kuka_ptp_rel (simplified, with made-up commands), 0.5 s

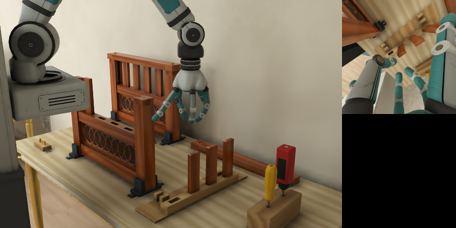R joints 25 21 123 0 37 56, 453 -184 285, 0 0 -100, 15 -99 0, 28, tips 0 -22 147, 112 -36 130, 13 18 147, -13 18 146, -110 -35 132. Torso joints 756. Base. Camera -218 -1112 650, 52 80 -30, 84 -55 -1

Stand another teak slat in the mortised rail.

PTP_REL {A1 1.48, A2 12.21, A3 -2.98, A4 0.02, A5 -9.26, A6 -1.49}
